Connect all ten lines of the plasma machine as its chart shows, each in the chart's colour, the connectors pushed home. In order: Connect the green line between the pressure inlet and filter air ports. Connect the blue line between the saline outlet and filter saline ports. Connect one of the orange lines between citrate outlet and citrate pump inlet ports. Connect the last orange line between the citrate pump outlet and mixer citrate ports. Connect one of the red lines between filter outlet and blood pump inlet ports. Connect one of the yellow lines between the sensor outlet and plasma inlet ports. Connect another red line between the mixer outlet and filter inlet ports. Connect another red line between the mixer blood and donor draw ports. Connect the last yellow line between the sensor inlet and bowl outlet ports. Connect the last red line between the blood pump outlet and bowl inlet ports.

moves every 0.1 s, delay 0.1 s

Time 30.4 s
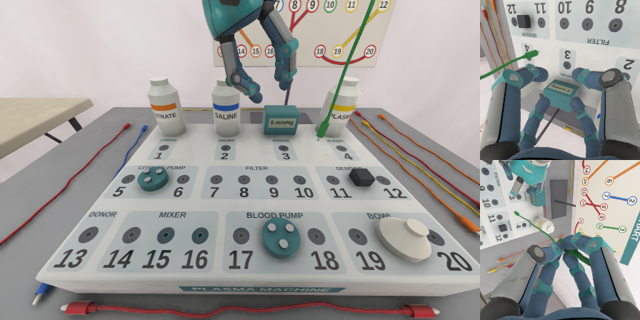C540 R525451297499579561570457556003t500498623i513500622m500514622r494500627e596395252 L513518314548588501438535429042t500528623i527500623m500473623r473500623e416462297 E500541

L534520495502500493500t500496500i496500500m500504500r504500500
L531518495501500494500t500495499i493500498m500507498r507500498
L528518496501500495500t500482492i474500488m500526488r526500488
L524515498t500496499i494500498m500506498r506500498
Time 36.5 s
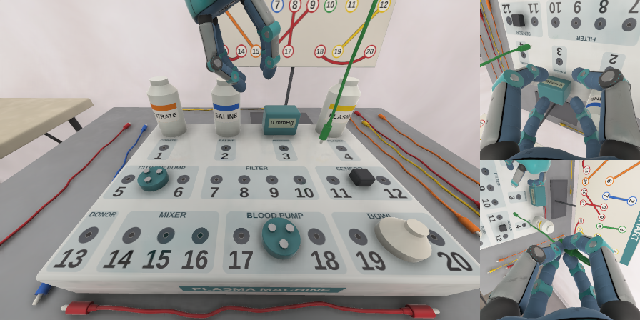C540 R525451297499579561570457556003t500498623i513500622m500514622r494500627e596395252 L505513315544590500437531429042t500528623i527500623m500472623r472500623e412459296 E500541

L500499500
hold
hold
hold
L507503498500500499500
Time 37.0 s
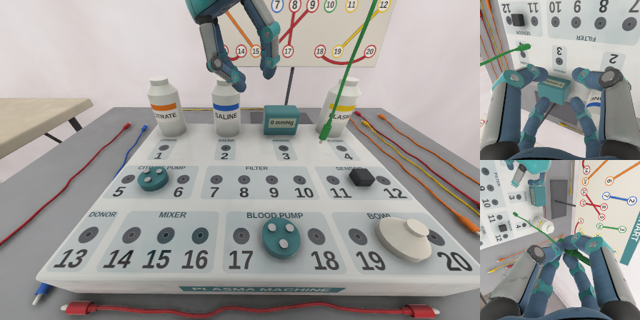C540 R525451297499579561570457556003t500498623i513500622m500514622r494500627e596395252 L505513315544590500437531429042t500528623i527500623m500472623r472500623e412460296 E500541

L515509496500500498500e510504503
L524515495501501496500
L531518494501501494500
L533520493501500493500
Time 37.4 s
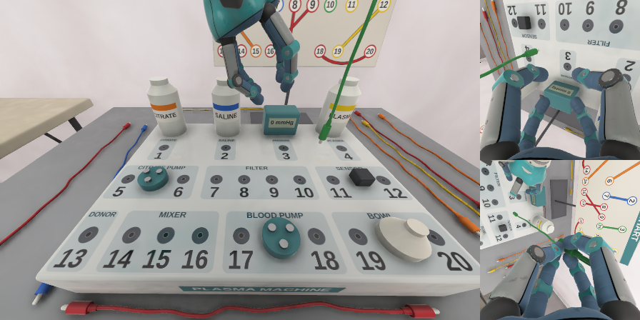C540 R525451297499579561570457556003t500498623i513500622m500514622r494500627e596395252 L513518313548588501438534430042t500528623i527500623m500472623r472500623e417462297 E500541

L534521493501500493500t500496500i496500500m500504500r504500500
L533520494502500494500t500494498i492500497m500507498r508500498
L530518494501500495500t500481492i473500487m500526488r526500488
L524514496t500496499i493500498m500506498r506500498
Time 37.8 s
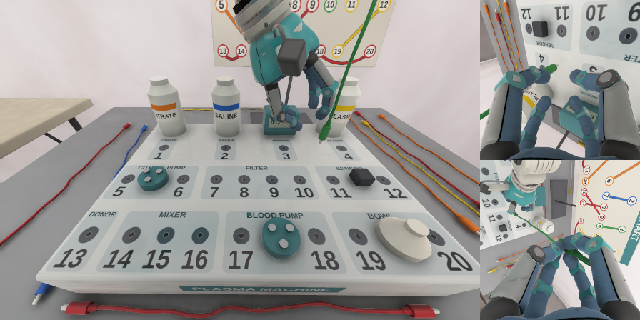C540 R525451297499579561570457556003t500498623i513500622m500514622r494500627e596395252 L528528311556583502441541430033t500523622i522500622m500477622r478500622e427471299 E500541

L519512498500500498500t500486493i480500489m500520489r520500489
L514508500t500509504i513500506m500488506r488500506
L508505500501500500500i513500506
L504502499
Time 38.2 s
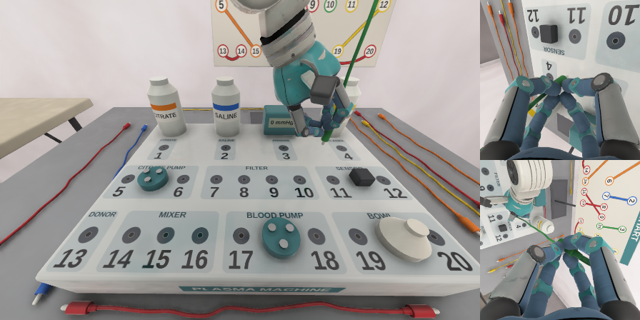C540 R525451297499579561570457556003t500498623i513500622m500514622r494500627e596395252 L536533311558581502442542430015t500516620i512500618m500487619r488500619e435476298 E500541

Lt500504502
hold
Lt500496500i496500500m500504500r504500500
Lt500492500m500506500
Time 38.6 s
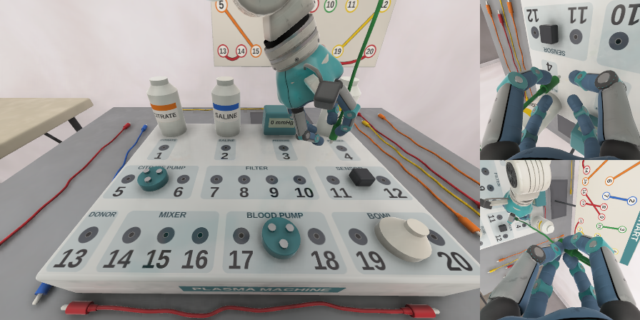C540 R525451297499579561570457556003t500498623i513500622m500514622r494500627e596395252 L537533311558582502442543431033t500523623i522500623m500477623r478500623e436476298 E500541

Lt500495500i495500500m500505500r505500500
Lt500495500i495500500m500505500r505500500
Lt500496500i495500500m500505500r505500500
Lt500499499i499500499m500501499r501500499
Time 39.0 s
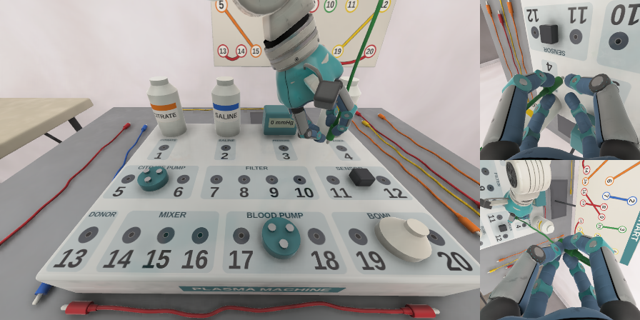C540 R525451297499579561570457556003t500498623i513500622m500514622r494500627e596395252 L537533311558582502442543431020t500516623i517500623m500483623r483500623e436476298 E500541

Lt500491495i485500492m500515492r514500492
Lt500481487i471500479m500529479r528500480
Lt500473478i461500464m500539464r536500466
Lt500477480i460500459m500540459r530500469
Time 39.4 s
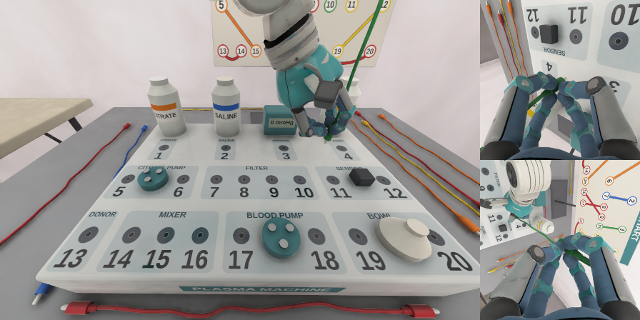C540 R525451297499579561570457556003t500498623i513500622m500514622r494500627e596395252 L537533311558582502442543431007t500507618i514500621m500486621r496500616e436476298 E500541

Lt500483486i465500469m500535469r522500480
Lt500489492i470500478m500529478r515500488
Lt500495496i477500486m500522486r507500495
Lt500501499i486500492m500514492r499500500
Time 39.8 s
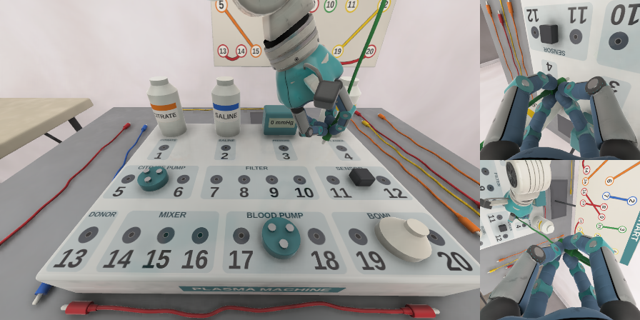C540 R525451297499579561570457556003t500498623i513500622m500514622r494500627e596395252 L537533311558582502442543431007t500507618i514500621m500487621r498500615e436476298 E500541

Lt500507503i495500498m500504498r490500505
Lt500508504i499500500m500501500r487500506
Lt500506503i498500499
Lt500489493i477500486m500523486r514500490
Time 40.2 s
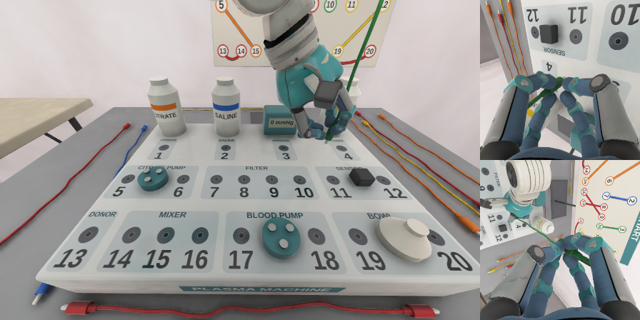C540 R525451297499579561570457556003t500498623i513500622m500514622r494500627e596395252 L537533311558582502442543431016t500514621i516500622m500485622r489500620e436476298 E500541

Lt500473479i462500465m500539464r534500468
Lt500469472i458500451m500543450r538500456
Lt500479481i459500456m500541455r527500471
Lt500483486i463500465m500536465r519500482
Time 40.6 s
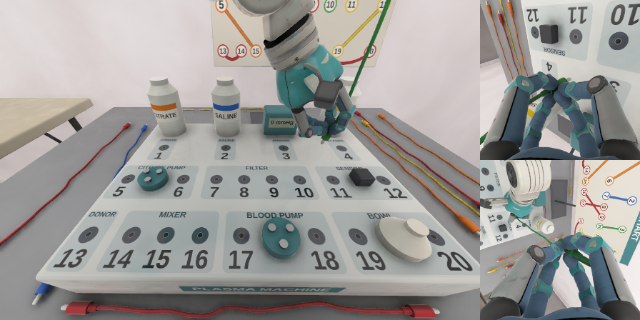C540 R525451297499579561570457556003t500498623i513500622m500514622r494500627e596395252 L537533311558582502442543431006t500507617i514500621m500488621r503500611e436476298 E500541

Lt500495495i468500474m500531474r494500508
Lt500502501i474500482m500524482r484500518
Lt500506505i482500490m500517490r480500519
Lt500510506i491500496m500508496r476500518
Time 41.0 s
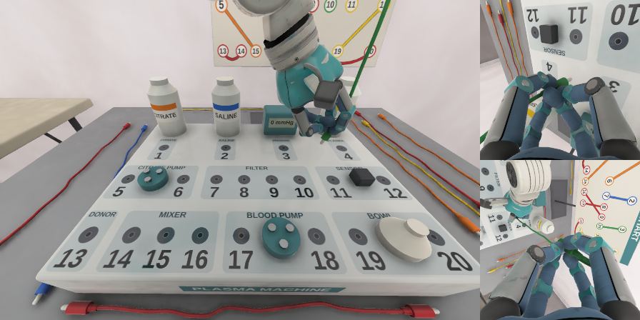C540 R525451297499579561570457556003t500498623i513500622m500514622r494500627e596395252 L537533311558582502442543431003t500503615i514500621m500487622r512500604e436476298 E500541

Lt500511506i499500500m500500499r475500515
Lm500501499
Lt500497498i489500494m500512494r499500500
Lt500479486i469500476m500532476r525500479
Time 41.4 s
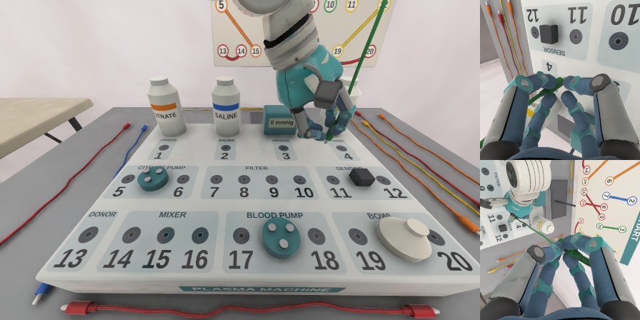C540 R525451297499579561570457556003t500498623i513500622m500514622r494500627e596395252 L537533311558582502442543431017t500515622i515500622m500485622r487500621e436476298 E500541

Lt500469473i458500455m500542455r538500458
Li458500451m500542451
Lt500481483i461500460m500539460r524500475
Lt500486488i466500470m500534470r516500485
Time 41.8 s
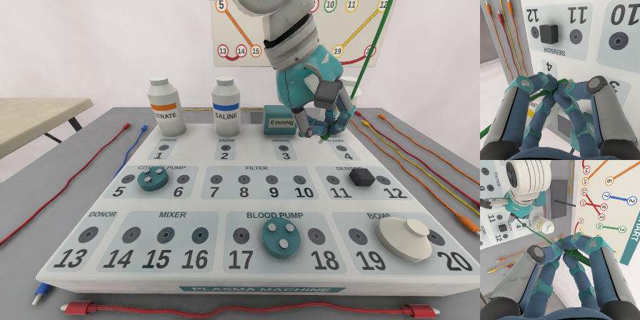C540 R525451297499579561570457556003t500498623i513500622m500514622r494500627e596395252 L537533311558582502442543431006t500506616i513500621m500487621r500500613e436476298 E500541

Lt500491493i471500478m500528478r509500492
Lt500496497i479500486m500521486r502500498
Lt500502501i487500493m500513493r495500503
Lt500508504i496500498m500503498r487500507
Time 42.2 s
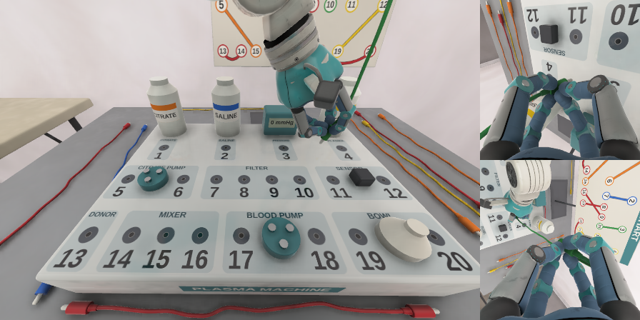C540 R525451297499579561570457556003t500498623i513500622m500514622r494500627e596395252 L537533311558582502442543431008t500508617i514500621m500487622r499500614e436476298 E500541

Lt500509504i499500499m500501499r485500507
Lr488500505
Lt500489493i478500486m500522486r514500490
Lt500473480i462500466m500538466r534500469
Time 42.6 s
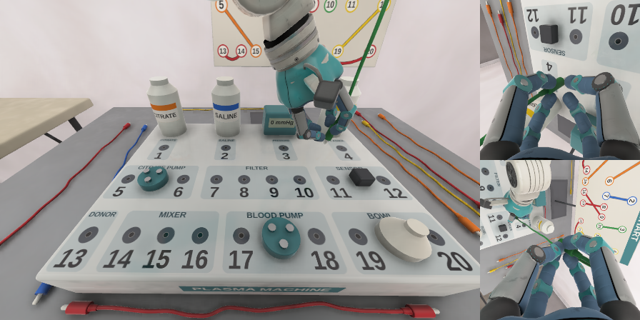C540 R525451297499579561570457556003t500498623i513500622m500514622r494500627e596395252 L537533311558582502442543431018t500517621i515500622m500485622r486500620e436476298 E500541

Lt500469472i457500451m500542451r538500457
Lt500479482i459500455m500541455r526500473
Lt500484488i462500465m500538465r516500485
Lt500498499i467500474m500533474r489500516
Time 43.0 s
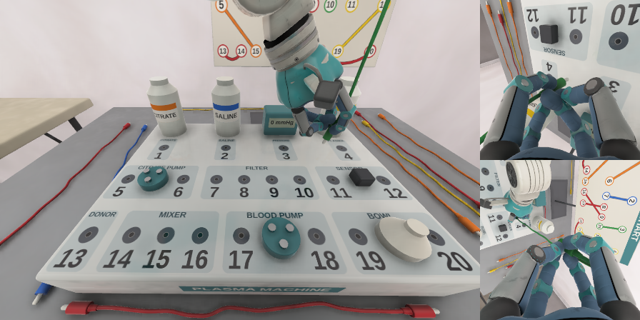C540 R525451297499579561570457556003t500498623i513500622m500514622r494500627e596395252 L537533311558582502442543431000t500500611i514500621m500486621r516500596e436476298 E500541

Lt500502502i474500482m500526482r483500518
Lt500506505i482500490m500518490r480500518
Lt500510506i491500496m500509496r476500517
Lt500511506i499500500m500502500r476500515
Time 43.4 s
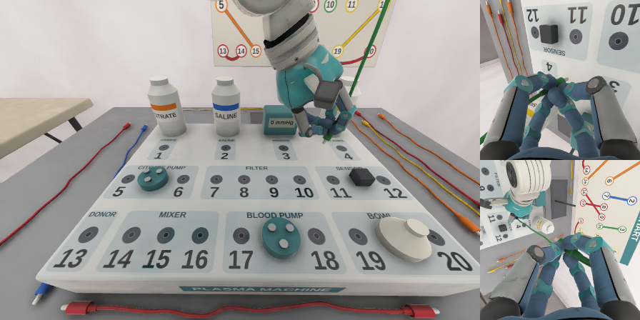C540 R525451297499579561570457556003t500498623i513500622m500514622r494500627e596395252 L537533311558582502442543431008t500507617i514500622m500486622r506500609e436476298 E500541

Lt500507503m500502499r481500510
Lt500497498i489500494m500511494r500500499
Lt500479486i469500476m500531476r526500479
Lt500469473i458500455m500541455r538500458
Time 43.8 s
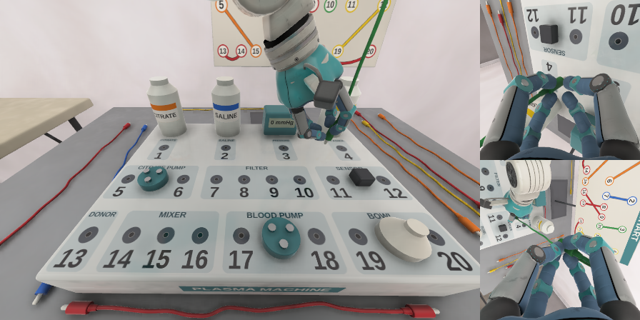C540 R525451297499579561570457556003t500498623i513500622m500514622r494500627e596395252 L537533311558582502442543431013t500512620i515500622m500486622r490500619e436476298 E500541

Li458500451m500542451r531500464
Lt500481483i461500460m500539460r523500476
Lt500486489i466500470m500534470r515500486
Lt500498499i471500479m500528479r490500512
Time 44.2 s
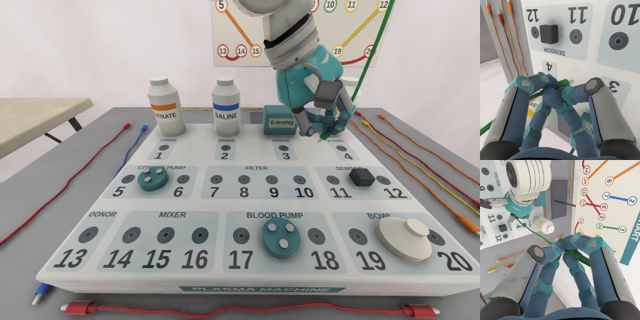C540 R525451297499579561570457556003t500498623i513500622m500514622r494500627e596395252 L537533311558582502442543431000t500500612i513500621m500487621r515500598e436476298 E500541

Lt500504503i479500486m500521486r482500518
Lt500508505i487500493m500513493r478500518
Lt500511506i496500498m500503498r474500517
Lt500509505i499500500m500501500r478500513
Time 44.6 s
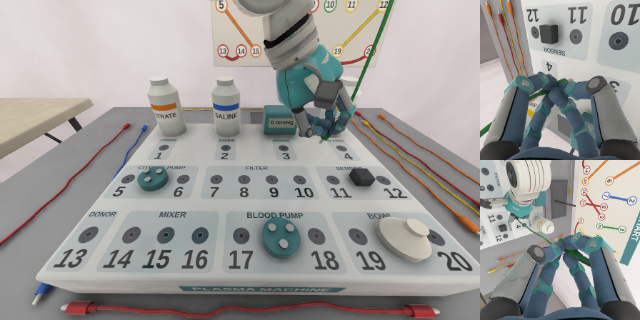C540 R525451297499579561570457556003t500498623i513500622m500514622r494500627e596395252 L537533311558582502442543431009t500509618i514500622m500487622r504500611e436476298 E500541

hold
Lt500488493i478500486m500522486r514500490
Lt500473479i462500465m500538465r534500468
Lt500469471i457500450m500542450r538500456
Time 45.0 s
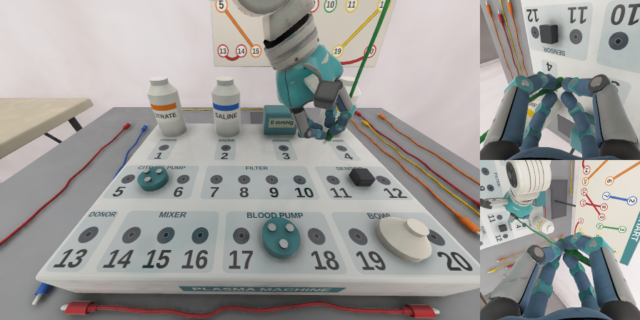C540 R525451297499579561570457556003t500498623i513500622m500514622r494500627e596395252 L537533311558582502442543431009t500508618i514500622m500486622r494500617e436476298 E500541

Lt500478480i458500454m500541454r528500470
Lt500483485i462500463m500538463r520500480
Lt500488491i467500473m500533473r513500489
Lt500493495i473500481m500526481r506500494
Lt500499499i481500489m500518489r499500500
Lt500505502i490500495m500509495r491500504
Lt500510504i498500499m500502499r485500507
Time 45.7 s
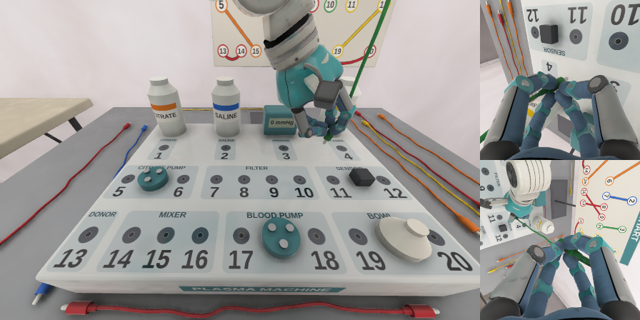C540 R525451297499579561570457556003t500498623i513500622m500514622r494500627e596395252 L537533311558582502442543431010t500509618i514500622m500486622r498500614e436476298 E500541

hold
Lt500490495i478500486m500522486r510500493
Lt500473480i462500465m500537465r532500470
Lt500469472i457500450m500543450r538500457
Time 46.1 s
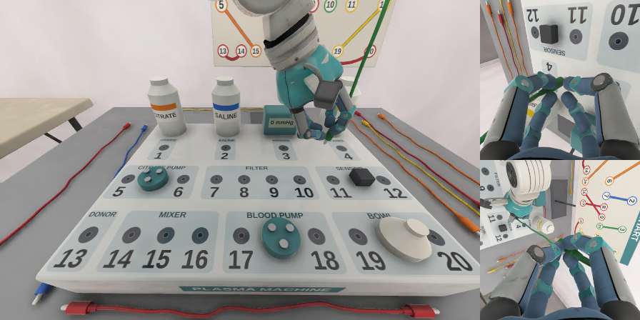C540 R525451297499579561570457556003t500498623i513500622m500514622r494500627e596395252 L537533311558582502442543431011t500510618i514500622m500486622r494500616e436476298 E500541

Lt500479481i458500454m500541454r527500472
Lt500484487i462500464m500538464r518500483
Lt500495496i467500473m500533473r495500508
Lt500502502i473500481m500526481r484500518
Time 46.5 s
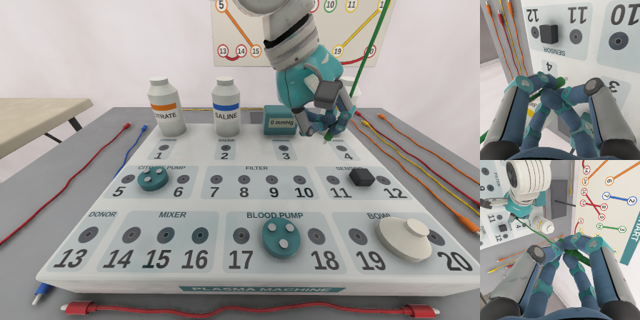C540 R525451297499579561570457556003t500498623i513500622m500514622r494500627e596395252 L537533311558582502442543431001t500500612i514500622m500486622r515500598e436476298 E500541

Lt500506505i481500489m500519489r480500518
Lt500510506i490500495m500509495r476500517
Lt500511506i498500499m500502499r475500515
Lt500507503r481500510
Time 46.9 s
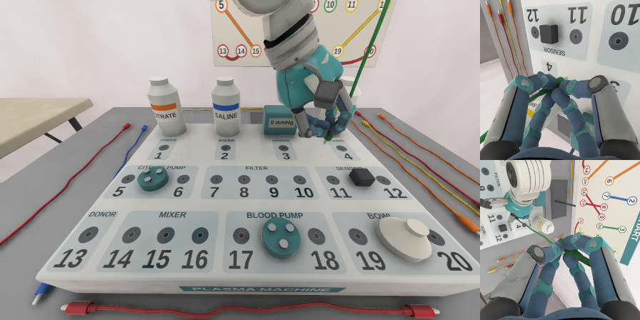C540 R525451297499579561570457556003t500498623i513500622m500514622r494500627e596395252 L537533311558582502442543431012t500511619i514500622m500486622r499500614e436476298 E500541

Lt500497498i488500494m500512494r499500500
Lt500479486i469500476m500531476r526500479
Lt500469473i458500454m500542454r538500458
Li457500450m500542450r532500463
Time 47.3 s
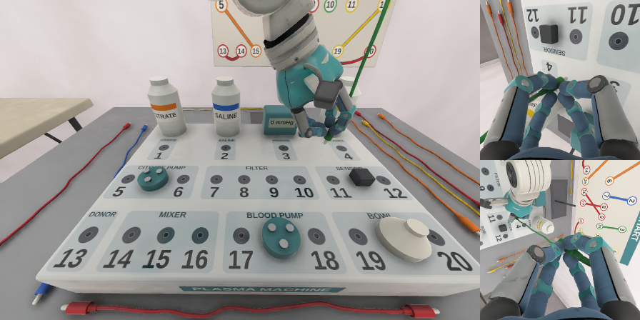C540 R525451297499579561570457556003t500498623i513500622m500514622r494500627e596395252 L537533311558582502442543431008t500507617i514500622m500486622r497500615e436476298 E500541

Lt500481484i460500459m500540459r524500475
Lt500486488i464500468m500536468r516500484
Lt500491493i470500477m500530477r509500492
Lt500497497i477500485m500523485r502500498
Lt500502501i486500492m500514492r495500503
Lt500508504i495500498m500504498r487500507
Lt500509504i498500499m500502499r485500507
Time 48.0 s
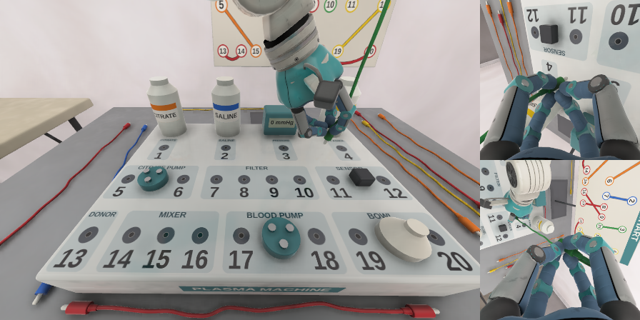C540 R525451297499579561570457556003t500498623i513500622m500514622r494500627e596395252 L537533311558582502442543431010t500509617i515500622m500486622r498500614e436476298 E500541

Lt500501500i488500494m500511494r497500501
Lt500482487i469500476m500531476r522500481
Lt500469474i458500455m500542455r537500460
Li457500450m500543450r531500464
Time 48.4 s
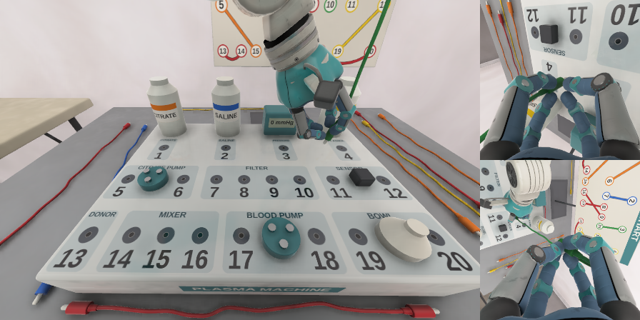C540 R525451297499579561570457556003t500498623i513500622m500514622r494500627e596395252 L537533311558582502442543431011t500510617i514500622m500486622r494500616e436476298 E500541

Lt500482485i460500459m500540459r521500480
Lt500494495i464500468m500536468r495500509
Lt500501501i470500477m500530477r482500522
Lt500505504i477500485m500523485r478500522
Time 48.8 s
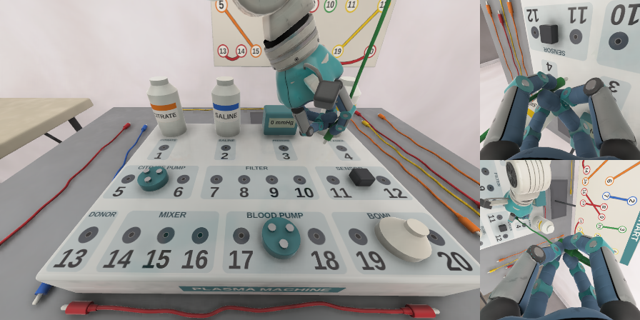C540 R525451297499579561570457556003t500498623i513500622m500514622r494500627e596395252 L537533311558582502442543431000t500500611i514500622m500486622r518500595e436476298 E500541

Lt500508506i486500492m500514492r477500519
Lt500511507i495500498m500505498r475500516
Lt500509505i498500499m500502499r478500512
Lt500505502r486500506
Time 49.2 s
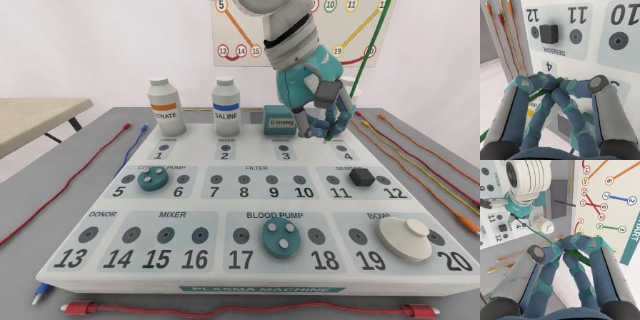C540 R525451297499579561570457556003t500498623i513500622m500514622r494500627e596395252 L537533311558582502442543431012t500511620i514500622m500486622r499500615e436476298 E500541

Lt500487492i478500486m500522486r514500490
Lt500473479i463500466m500538466r534500469
Lt500469471i457500450m500543450r538500456
Lt500479481i459500455m500541455r527500471
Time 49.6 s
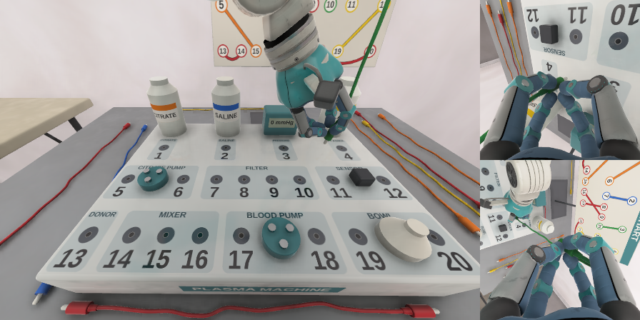C540 R525451297499579561570457556003t500498623i513500622m500514622r494500627e596395252 L537533311558582502442543431008t500507617i514500622m500486622r497500615e436476298 E500541

Lt500484487i462500465m500538465r520500481
Lt500489492i467500474m500533474r512500490
Lt500494496i474500482m500526482r505500496
Lt500500499i482500490m500518490r498500501
Lt500506503i491500496m500509496r490500505
Lt500510504i498500499m500502499r485500507
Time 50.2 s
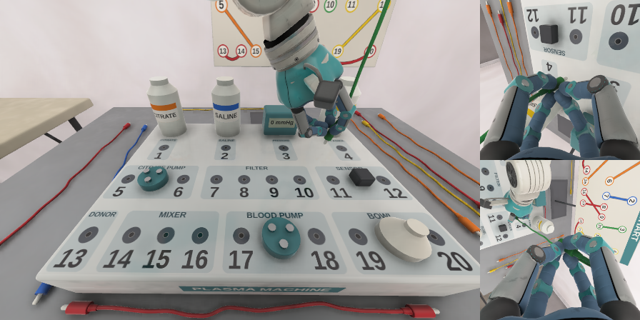C540 R525451297499579561570457556003t500498623i513500622m500514622r494500627e596395252 L537533311558582502442543431009t500508617i514500622m500486622r499500614e436476298 E500541

hold
Lt500490494i478500486m500522486r511500492
Lt500473480i462500465m500537465r533500469
Lt500469472i457500450m500543450r538500457
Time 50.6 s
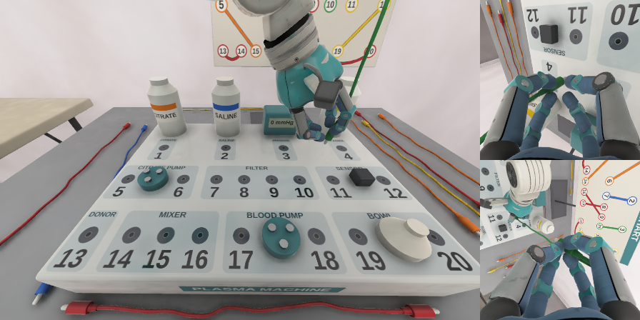C540 R525451297499579561570457556003t500498623i513500622m500514622r494500627e596395252 L537533311558582502442543431016t500515620i515500622m500486622r489500619e436476298 E500541

Lt500479482i458500454m500542454r526500473
Lt500484487i462500464m500538464r515500486
Lt500498499i467500473m500533473r488500517
Lt500504503i473500481m500527481r478500524
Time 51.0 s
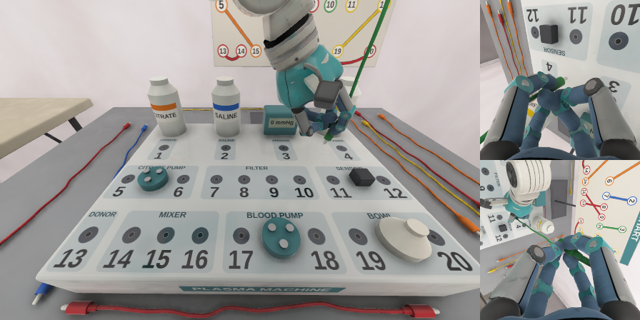C540 R525451297499579561570457556003t500498623i513500622m500514622r494500627e596395252 L537533311558582502442543431000t500498610i514500622m500486622r519500592e436476298 E500541

Lt500507506i481500489m500519489r475500523
Lt500510506i490500495m500510495r475500517
Lt500508505i494500497m500506497r479500513
Lt500508503i498500498m500502498r480500509
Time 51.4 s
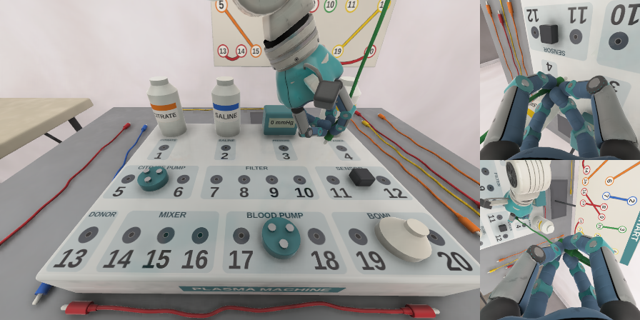C540 R525451297499579561570457556003t500498623i513500622m500514622r494500627e596395252 L537533311558582502442543431011t500509619i515500622m500486622r503500612e436476298 E500541

Lt500510502i505500500m500495500r483500505
Lt500511502i508500501m500491501r486500503
Li509500502m500491502
Li506500501m500494501
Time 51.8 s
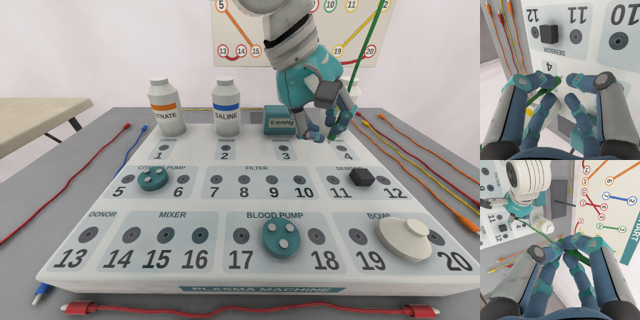C540 R525451297499579561570457556003t500498623i513500622m500514622r494500627e596395252 L537533311558582502442543431025t500521622i518500622m500482622r481500622e436476298 E500541

L498497500t500505501i507500501m500493501r494500501
L493494500i505500500m500495500
L486489500t500503500
L476482501500500502500t500501500
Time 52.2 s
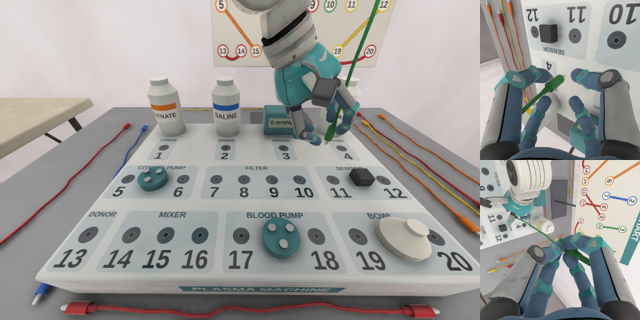C540 R525451297499579561570457557003t500498623i513500622m500514622r494500627e596395252 L535532311558582502442543431040t500527623i526500623m500474623r474500623e434475298 E500541

L468477502499500504500
L464475504499500505500
L462474506499500507500
L461474506499499508500
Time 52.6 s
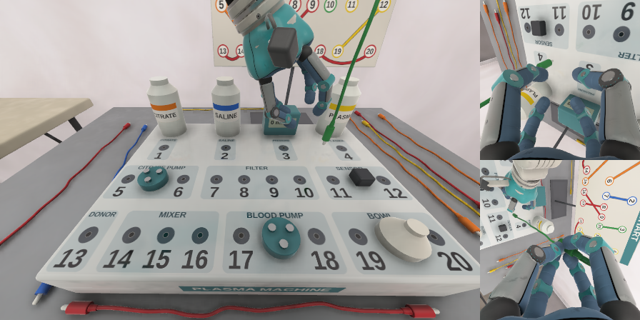C540 R525451297499579561570457557003t500498623i513500622m500514622r494500627e596395252 L522524312554584502440539430042t500528623i527500623m500473623r472500623e423469298 E500541

L465476506499499507500
L474482504499500505500
L484488502499500504500
L493494501
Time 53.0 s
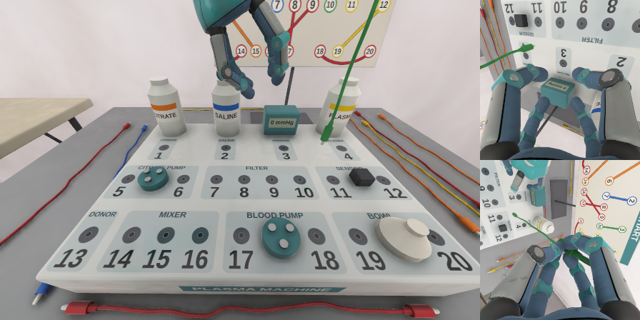C540 R525451297499579561570457557003t500498623i513500622m500514622r494500627e596395252 L507514314545589501437532429042t500528623i528500623m500473623r472500623e413460296 E500541

L498497500
hold
hold
L507503498500500499500
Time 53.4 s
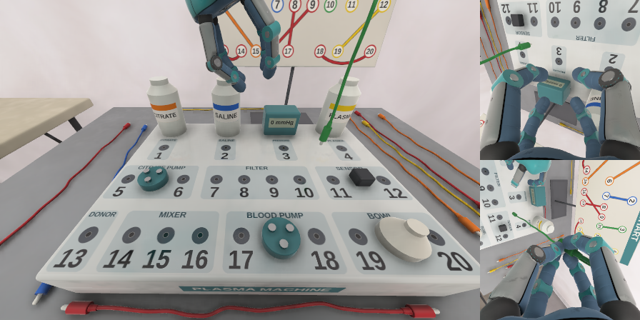C540 R525451297499579561570457556003t500498623i513500622m500514622r494500627e596395252 L505513315544590500437531429042t500528623i528500623m500473623r472500623e412459296 E500541

L515509496500500497500e509505503
L524515495501501495500
L531519493501501494500
L534522492501500493500
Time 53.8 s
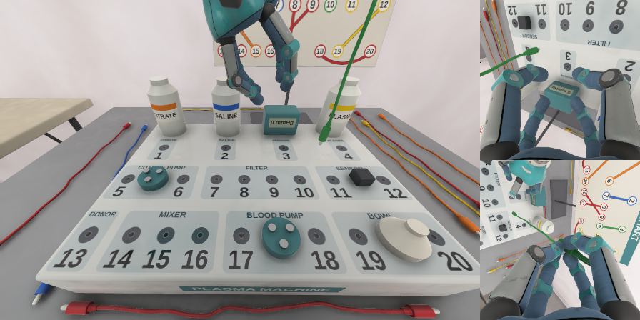C540 R525451297499579561570457556003t500498623i513500622m500514622r494500627e596395252 L513518313548588501438535430042t500528623i528500623m500473623r472500623e416462297 E500541

L535521493501500493500t500495500i496500500m500504500r504500500
L533520493501500494500t500494498i492500497m500508497r508500497
L530519494501500495500t500481491i474500487m500527487r527500487
L524515496501500496500t500494498i492500497m500508497r509500497
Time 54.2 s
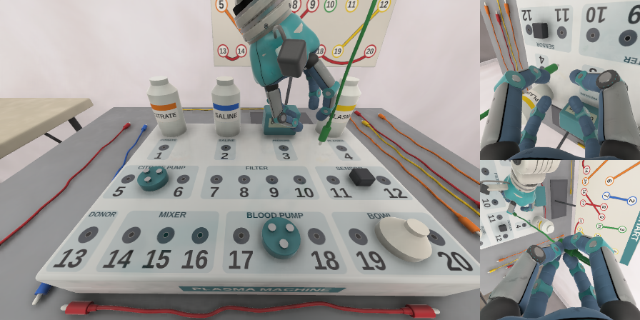C540 R525451297499579561570457556003t500498623i513500622m500514622r494500627e596395252 L528528311556583501441541430032t500523622i522500622m500478622r478500622e427471299 E500541

L519511498t500485493i480500489m500520489r520500489
L513508499t500509505i513500507m500487507r487500507
L509505499i513500507
L504502499r485500507
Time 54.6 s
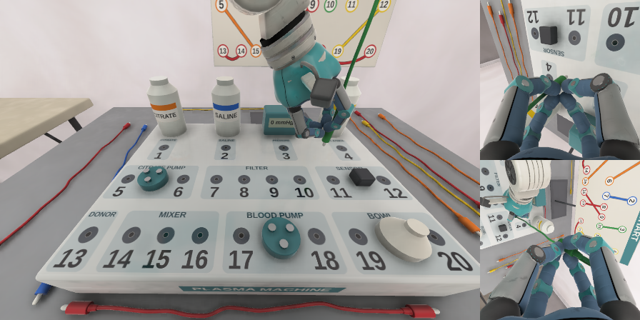C540 R525451297499579561570457556003t500498623i513500622m500514622r494500627e596395252 L536533310558581502442543430014t500515620i512500618m500488619r488500619e434476298 E500541

hold
hold
Lt500495500i495500500m500505500r504500500
Li495500500m500505500
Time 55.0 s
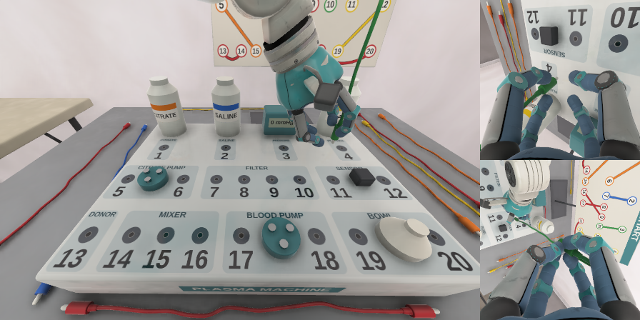C540 R525451297499579561570457556003t500498623i513500622m500514622r494500627e596395252 L537534310558581502443543430032t500523623i522500623m500477623r477500623e436476298 E500541

Lt500495500i495500500m500505500r505500500
Lt500495500i495500500m500505500r505500500
Lt500495500i495500500m500505500r505500500
Lt500499499i498500499m500502499r502500499
